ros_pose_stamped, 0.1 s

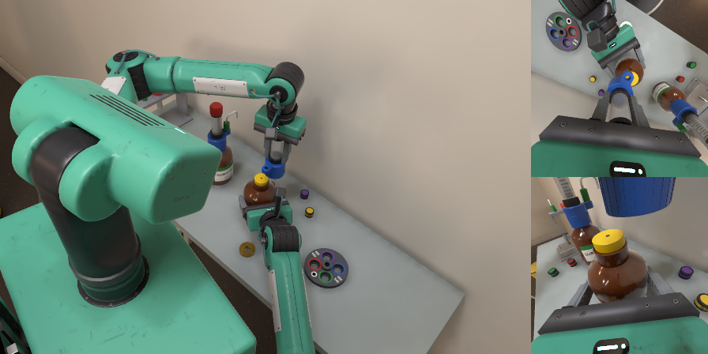R 505 298 863, 35 87 -34, 93 -37 0, 89. L 534 281 1022, 0 0 -100, -46 89 0, 35. Base. Camera 16 -303 1768, 44 53 -73, 80 -59 6
right_pose: {position: {x: 0.5048, y: 0.2983, z: 0.8630}, orientation: {x: -0.679, y: -0.459, z: -0.475, w: 0.322}}
right_gripper: {position: 0.0890}
left_pose: {position: {x: 0.5341, y: 0.2812, z: 1.0217}, orientation: {x: 0.236, y: -0.972, z: -0.001, w: 0.001}}
left_gripper: {position: 0.0346}
base: {forward: 0.0000, left: 0.0000, turn_left: 0.000}

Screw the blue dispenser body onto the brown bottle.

right_pose: {position: {x: 0.5049, y: 0.2983, z: 0.8628}, orientation: {x: -0.679, y: -0.458, z: -0.475, w: 0.321}}
right_gripper: {position: 0.0790}
left_pose: {position: {x: 0.5311, y: 0.2827, z: 1.0213}, orientation: {x: 0.236, y: -0.972, z: -0.001, w: 0.001}}
left_gripper: {position: 0.0015}
base: {forward: 0.0001, left: -0.0001, turn_left: 0.000}
